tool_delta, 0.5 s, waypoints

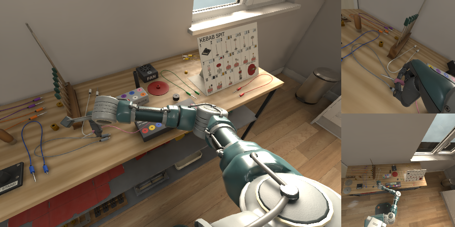R -304 530 358, -21 97 -16, -58 1 82, 0, tips 16 35 106, 19 56 108, 6 45 63, -10 43 56, -22 42 51. Base. Camera 594, 0 76 65, 100 0 0

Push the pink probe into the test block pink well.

R500500500500500500500t503515492i503485492m500500500r500500500l501499501 B500500500
